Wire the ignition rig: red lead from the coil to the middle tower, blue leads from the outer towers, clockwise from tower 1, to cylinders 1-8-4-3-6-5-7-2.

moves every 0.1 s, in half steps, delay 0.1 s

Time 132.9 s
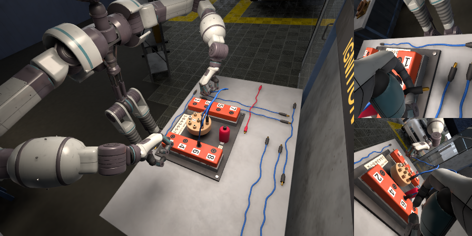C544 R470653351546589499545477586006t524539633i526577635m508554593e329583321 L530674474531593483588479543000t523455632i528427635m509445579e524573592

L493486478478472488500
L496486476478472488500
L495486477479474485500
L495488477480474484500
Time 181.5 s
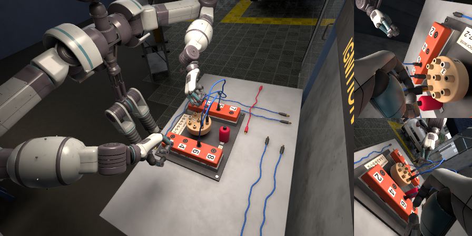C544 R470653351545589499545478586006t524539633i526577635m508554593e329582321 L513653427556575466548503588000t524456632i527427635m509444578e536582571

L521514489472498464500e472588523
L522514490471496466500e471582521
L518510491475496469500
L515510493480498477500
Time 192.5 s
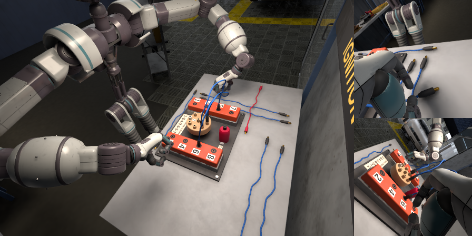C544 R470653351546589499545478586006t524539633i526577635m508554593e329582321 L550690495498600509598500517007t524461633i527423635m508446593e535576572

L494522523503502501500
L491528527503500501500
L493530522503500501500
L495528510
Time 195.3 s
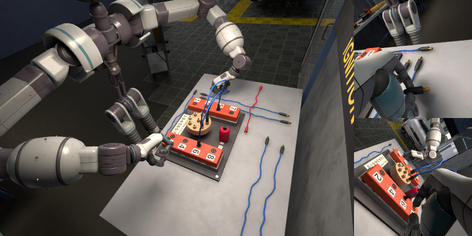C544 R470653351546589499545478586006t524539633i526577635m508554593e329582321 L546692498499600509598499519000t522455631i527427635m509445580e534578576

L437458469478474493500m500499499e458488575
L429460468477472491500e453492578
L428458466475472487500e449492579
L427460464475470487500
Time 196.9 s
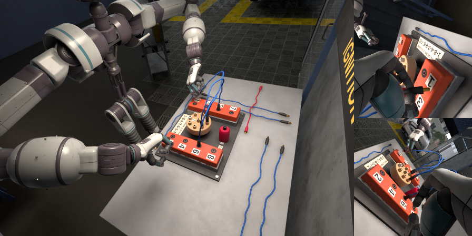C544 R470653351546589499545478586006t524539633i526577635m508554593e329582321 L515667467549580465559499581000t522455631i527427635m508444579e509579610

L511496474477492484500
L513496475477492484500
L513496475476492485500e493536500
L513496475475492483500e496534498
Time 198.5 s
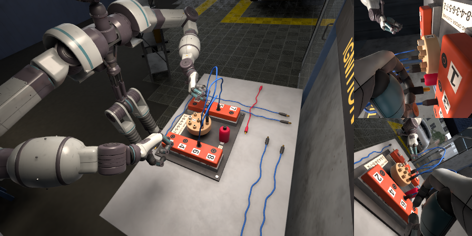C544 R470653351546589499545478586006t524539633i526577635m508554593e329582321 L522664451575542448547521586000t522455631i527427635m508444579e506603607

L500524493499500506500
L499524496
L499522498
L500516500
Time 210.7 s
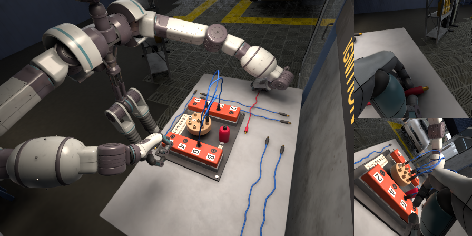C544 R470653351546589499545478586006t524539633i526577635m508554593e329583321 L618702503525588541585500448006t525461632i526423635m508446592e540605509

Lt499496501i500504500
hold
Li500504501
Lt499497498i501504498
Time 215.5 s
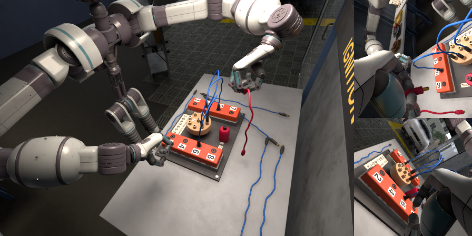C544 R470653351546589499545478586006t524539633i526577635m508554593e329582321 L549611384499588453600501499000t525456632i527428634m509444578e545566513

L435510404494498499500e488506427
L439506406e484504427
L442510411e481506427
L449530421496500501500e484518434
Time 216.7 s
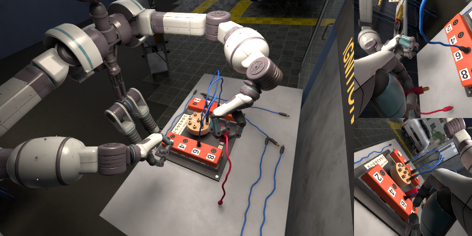C544 R470653351546589499545478586006t524539633i526577635m508554593e329582321 L527632351494582443600503493000t525456632i527428634m509444578e539580485

L516490540471522514500t503484492i503514493
L518490543471520514500t503483491i503515492m500500499e505546544
L521498546471520514500t504480489i504518489m500501502
L523508554473518513500t504477487i504521487e497568543
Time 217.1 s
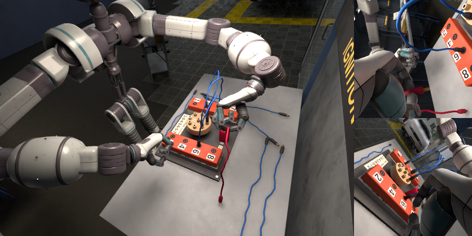C544 R470653351546589499545478586006t524539633i526577635m508554593e329582321 L530630359478568430597509478001t525456632i528428635m509443576e541591494

L523522561475518514500t504480489i503518489e488592541
L526536569477516512500t504477487i505521487e484598541
L527548575478514510500t504475485i505523485m500500501e478596543
L525560582481514508500t505472483i506525483e479580549
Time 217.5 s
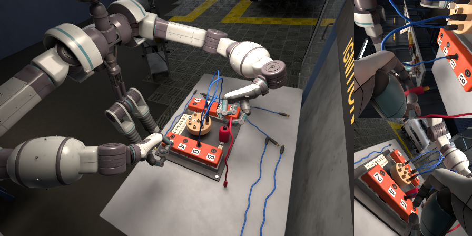C544 R470653351545589499545478586006t524539633i526577635m508554593e329582321 L534634372464551422593512465000t526456632i527428634m509444578e539607503

L518568586484514505500
L510572584491512504500
L502570580492510503500
L496560567497510502500e491524544
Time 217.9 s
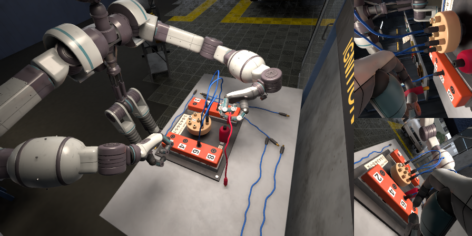C544 R470653351546589499545478586006t524539633i526577635m508554593e329582321 L537648390455542421589511456000t526456632i527428634m509444578e535622515

L494550554499508503500t504474484i505524484
L496524527t504477487i505521487m500500499
Lt503479488i504519489
L499500498t503483491i503516491
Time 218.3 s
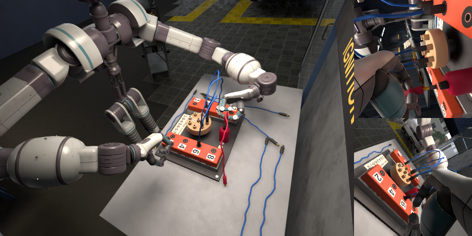C544 R470653351546589499545478586006t524539633i526577635m508554593e329582321 L536656399452540422587512452000t526456632i527428634m509444578e533626523

Lt502486493i502512494
Lt502488494i502511494
hold
L500500500m500500501
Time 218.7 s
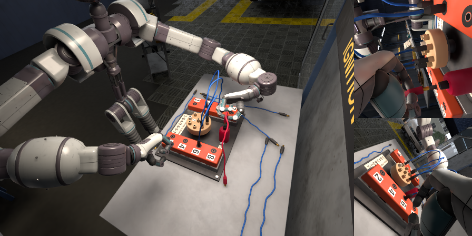C544 R470653351546589499545478586006t524539633i526577635m508554593e329582321 L536656399451540422587512452000t526456632i527427635m509444578e533626522

L499506498501502497500
L497514499504502495500
L497520499503500493500
L499524498502500496500
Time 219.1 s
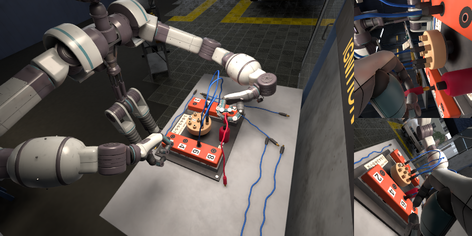C544 R470653351546589499545478586006t524539633i526577635m508554593e329582321 L536658399452542423587510451000t526456632i527427635m509444578e533626522

L500522500501500497500
L500518500
L501514502
L500510500
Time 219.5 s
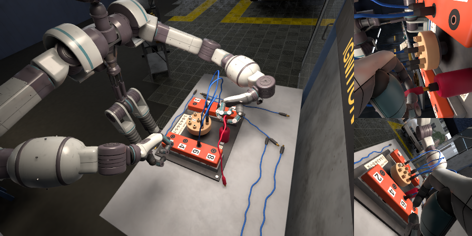C544 R470653351546589499545478586006t524539633i526577635m508554593e329582321 L536662399453543423587509451000t526456632i527427635m509444578e533627521

hold
Lt503486493i503513493
Lt503483492i503516492
Lt504480490i504519490
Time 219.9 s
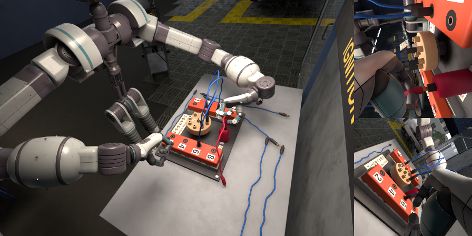C544 R470653351546589499545478586006t524539633i526577635m508554593e329582321 L536663399453543423587509451000t526456632i527428635m509444578e532628521

Lt504477487i504521487
Lt504475485i505523485
L499506498501500502500t505472483i506526483
L499508498502500503500
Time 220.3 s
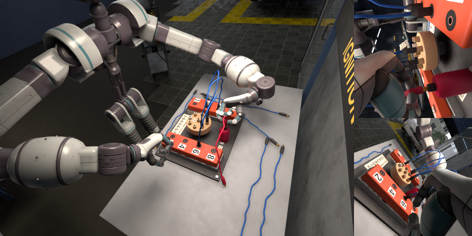C544 R470653351545589499545478586006t524539633i526577635m508554593e329582321 L536663399453544423587509451000t525456632i527428634m509444578e532628521

L502510499503500505500
L502514499e500498493
L501516497502500503500
L501514497
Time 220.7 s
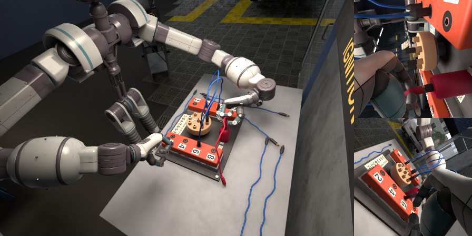C544 R470653351546589499545478586006t524539633i526577635m508554593e329583321 L536664399451544424587512451000t525456632i527428634m509444578e532628520

L501518497
L502522499501500502500
L502526499t504473483i506526482
L501528497
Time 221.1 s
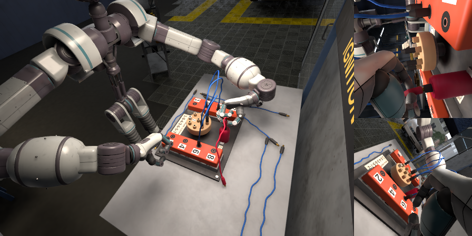C544 R470653352546589499545478586006t524539633i526577635m508554593e329583321 L536665399451544425586513451000t524456632i527427634m509444578e532627519

L502528496
L504524495
hold
hold
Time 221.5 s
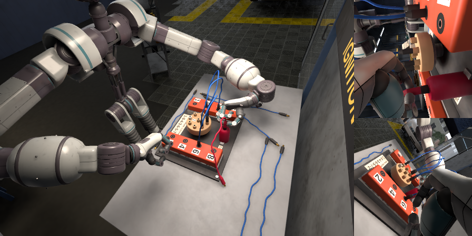C544 R470653352546589499545478586006t524539633i526577635m508554593e329583321 L536667399451544425586513452000t520454631i527427634m509444578e532628518

hold
hold
L502508496
L502498496
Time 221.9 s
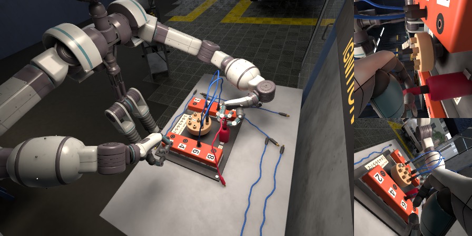C544 R470653352546589499545478586006t524539633i526577635m508554593e329583321 L536667399451544425587513452000t520454631i527426634m509444578e532629518

L502496496
hold
hold
hold
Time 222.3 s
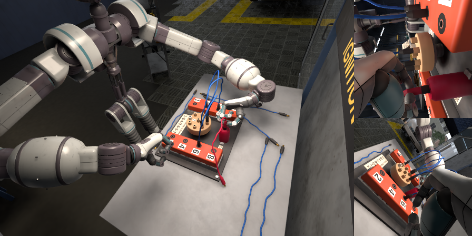C544 R470653351546589499545478586006t524539633i526577635m508554593e329582321 L536667399451544425587513452000t521455631i527427635m509444578e532629519

L500500500500500500500
hold
hold
hold
hold
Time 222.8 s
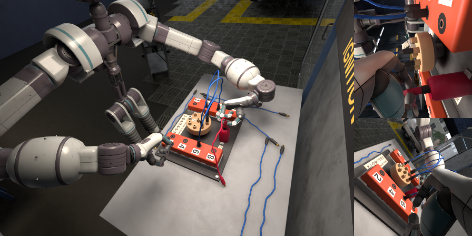C544 R470653351546589499545478586006t524539633i526577635m508554593e329582321 L536667399451544425587513452000t522455632i527427635m509444578e532629519

L500500500500500500500
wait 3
R507504496501508504500 L502500499t504482490i504519489
R516506492500518507500 L502502496499500503500t501496498i501505498
R524508489499526510500 Lt500501500i501500500
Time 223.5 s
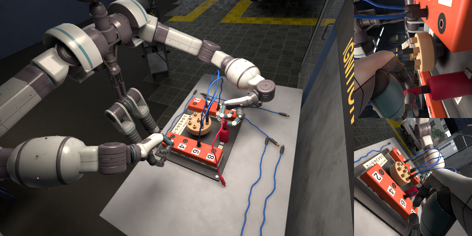C544 R471653351544590498549478585006t524539633i526577635m508554593e329583321 L536667399451544424587513452000t522455632i527427635m509444578e532629519

R529510486500530512500 L503502498i501500500
R532512484500532512500 L507498507t500501500i500500499
R531510482502534511500 L514492517t500501500i499500499
R530510483502534511500 L524482530502500499500t500504500i499499499
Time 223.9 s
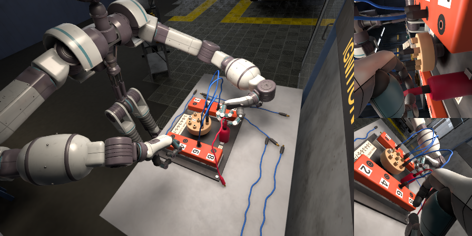C544 R477655347535593489567483572006t524539633i526577635m508554593e333587320 L537666400451543424587513452002t522456632i527424635m509444578e531629519

R531508485502534511500 L535472539t500503500
R533508485501536509500 L552458550503500498500t501503500m500501504e518466524
R532510484501536509500 L563448557506500498500t502502501m500500507e522456526
R530510483502536506500 L565442563508496497500m500500507e520456535
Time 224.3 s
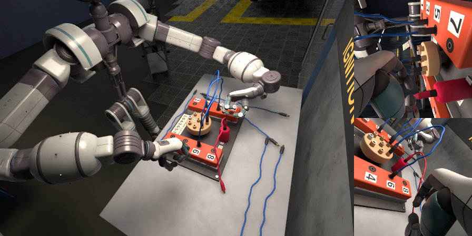C544 R483657344525596484584487552006t524539633i526577635m508554593e338592319 L546659409452545425587513452005t522460632i526423634m509445580e534625524

R530510483502536506500 L557448570508492497500i500499501m500500508e514464551
R531508485501536504500 L548450578509488496500m500500506e509466573
R531508485499538503500 L541454588509482496500t501500501m500501506e503470593
R531510485499538503500 L529462596509474496500e492474617
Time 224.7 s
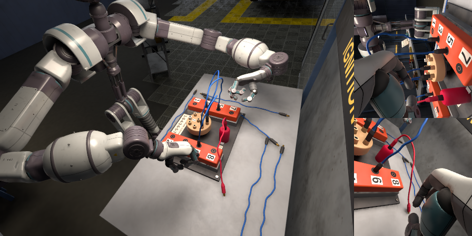C544 R489659340516597481595490529006t524539633i526577635m508554593e345598318 L557648424458551425590514459007t523461633i526423635m509445590e537617535

R531508485498538504500 L520466601511468495500e481472632
R531510485498538504500 L512472602511466495500m500500501e469470637
R530512483498538501500 L506476601511466495500e464470635
R530512483499538503500 L500482595511464498500e456468631
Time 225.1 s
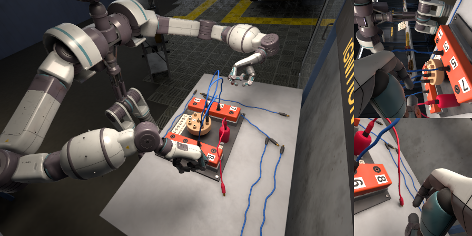C544 R495661336509597477600492502006t524539633i526577635m508554593e353606318 L562642444478559422598512482007t524461634i527422635m509446592e533610561

R530512483498538504500 L496484589511464498500e451464623
R531506482498538504500 L488486581511464498500e445458614
R530512483499538503500 L481498577512464500500e443456606
R530512483501536504500 L474502570513464501500
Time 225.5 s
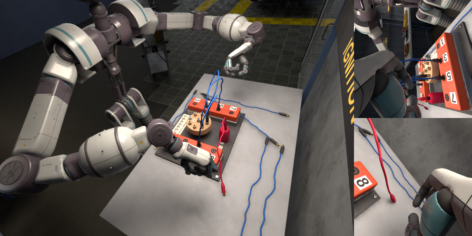C544 R501663332501597476597493475006t524539633i526577635m508554593e364615320 L562639462500566425599511510007t524461634i527422635m509446593e523603587

R530512483501536504500 L470502565511464502500
R531510482499538503500 L466506558511464502500
R530512483499538503500 L462510556511464502500
R530512483501538504500 L461510554511464502500
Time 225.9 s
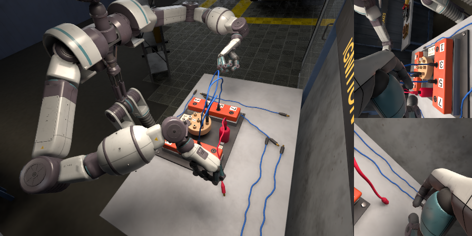C544 R508665329494597479586495450006t524539633i526577635m508554593e376623322 L556641476519572433593510537007t524461634i527422635m509446593e510593607

R529512486499536506500 L462510556509462503500
R528512489498536504500e567520519 L461510554509462503500
R524512494497536502500e565518520 L461512554510464505500
R522512497495538503500e566520521 L466510551509466506500
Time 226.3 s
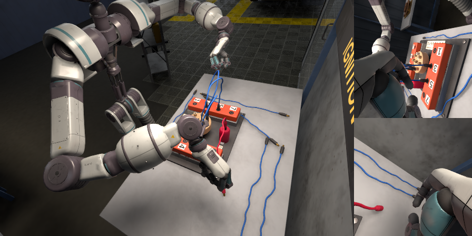C544 R513667326486597482570496429006t524539633i526577635m508554593e389629326 L548643488534578447579507561007t524461634i527422635m509446593e496580621

R520514501494536506500 L470510546509468506500
R519514507493536507500 L475508538506474506500
R518512512490536507500 L478506529505480504500
R515514519488534508500 L488504518
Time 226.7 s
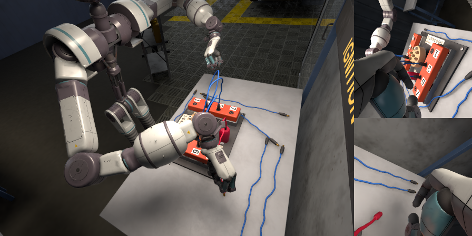C544 R517669326479596483549495413006t524539633i526577635m508554593e403633331 L542645497541582460563506577007t524461634i527422635m509446593e485568628

R511514521488532510500 L496500505501496502500
R509510518489526509500 L503500501
R510506515493518507500e541490512
R509504513496512505500e536440479
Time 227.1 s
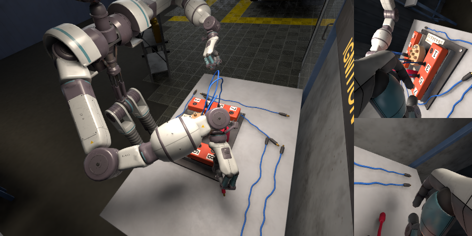C544 R519672330471594481530490405006t524539633i526577635m508554593e416636338 L542645499542583462560506579007t524461634i527422635m509446593e482565629

R502504511496512505500e538398459
R499504506496512505500e536398464
R500508507496514505500e541410478
R506510513497520507500e558406491
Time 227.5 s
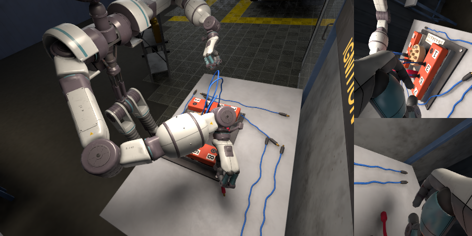C544 R520672332467592480522487403006t524539633i526577635m508554593e423620333 L541645498542582462561506579007t524461634i527422635m509446593e482566629

R509508513495524508500e572398501
R510506515494528509500e582400516
R510510520493532512500e591408534
R511508521494536513500e596418549
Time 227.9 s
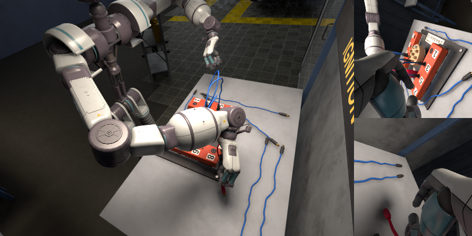C544 R521675335459589482505483402006t524539633i526577635m508554593e437601333 L542645498542583462561506579007t524461634i527422635m509446593e483566629

R512510523494536513500e594432561
R512510523494536513500e590450568
R512512523494538513500e585466576
R513514520495536515500e579480578
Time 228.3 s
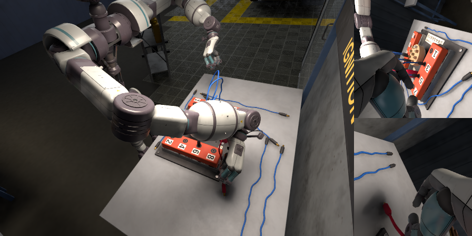C544 R523677340447584491481477405006t524539633i526577635m508554593e456587345 L542645498542583462561506579007t524461634i527422635m509446593e483566629

R512522518497532514500e568498575
R509530518498526511500e551514564
R508528512499518506500e533520548
R504524507499510503500e518520531
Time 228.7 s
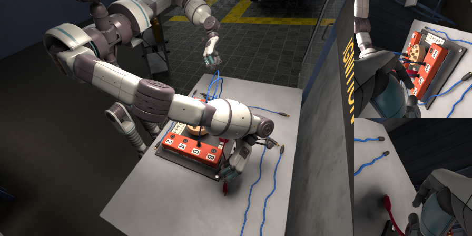C544 R525681344439579501462472411006t524539633i526577635m508554593e470585360 L542645499542583462561506579007t524461634i527422635m509446593e483566629

hold
hold
hold
hold
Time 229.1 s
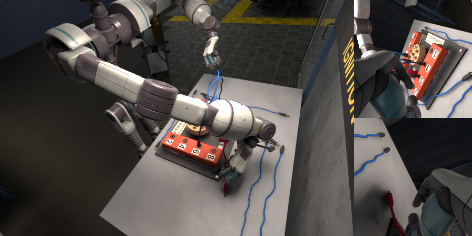C544 R525683344439579503460472413006t524539633i526577635m508554593e473588364 L541645498542582462561506579007t524461634i527422635m509446593e483566629

R506490498499490496500
R514476496501480490500
R521458491504472483500
R521456491506468480500
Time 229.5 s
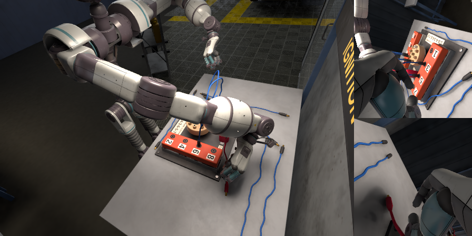C544 R527680343442582497467474409006t524539633i526577635m508554593e471584361 L542645498542582462561506579007t524461634i527422635m509446593e483566629

R520456494509468480500
R518458495511468481500e463434457
R514462496514468481500e456438455
R508464497517468482500e450444452
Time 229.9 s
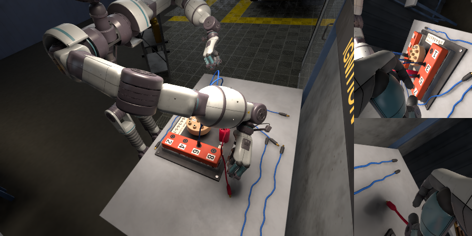C544 R532672342456589491487483402006t524539633i526577635m508554593e465571352 L541645498542582462561506579007t524461634i527422635m509446593e483566629

R503472501519470485500e447458451
R503474501522472486500e445464452
R501476502524472489500
R501474502524472489500 L499498496
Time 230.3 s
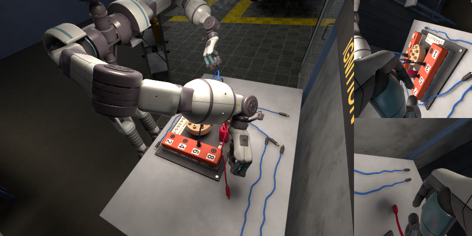C544 R533666342467594495508497400006t524539633i526577635m508554593e455561343 L541645498542583462561506579007t524461634i527422635m509446593e483566629

R501474502525472491500 L494490480501500509500
R503474501523472492500 L487480461503498519500
R503476501524474494500 L481470438502496529500
R501478502523474495500 L477464424504496536500
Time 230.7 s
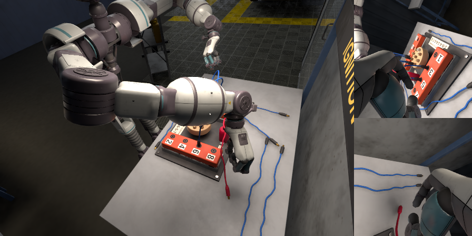C544 R534660343473596504529512405006t524539633i526577635m508554593e443557334 L539643493534586463559511580007t524461634i527422635m509446593e486569628

R497480499521472496500e453492471 L475460418503498538500
R493484500518472498500e458492475 L475460418503500538500
R487486502514470500500e460494478 L475462421501502538500e569558441
R482488505512468500500 L475462421501502538500e567552435
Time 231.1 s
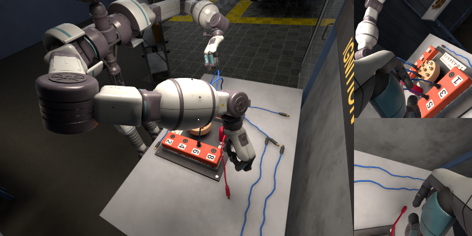C544 R533657344473595512547524415006t524539633i526577635m508554593e434555328 L533635477510593466553524581007t524461634i527422635m509446593e499582619

R477488505507468500500 L475462418500502536500e564548433
R470494505503466501500 L474464416501502535500e562546426
R466498506500464500500 L478466414502498529500
R462500503497464499500 L478468412506496524500
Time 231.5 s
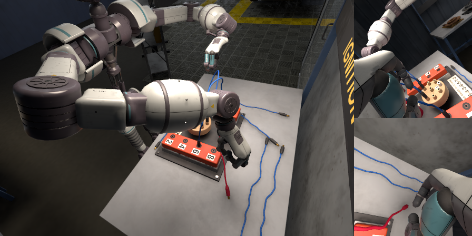C544 R528655345470595508567527431006t524539633i526577635m508554593e425554324 L527627460486593467547536581007t524461634i527422635m509446593e512592604

R458504506494462499500 L479472409508492519500
R458500506494462499500 L480472406511490514500e556512418
R457498507494462499500e448494482 L482474402515484509500e556496414
R456500505495462496500e446494483 L484476398519482504500e556486406
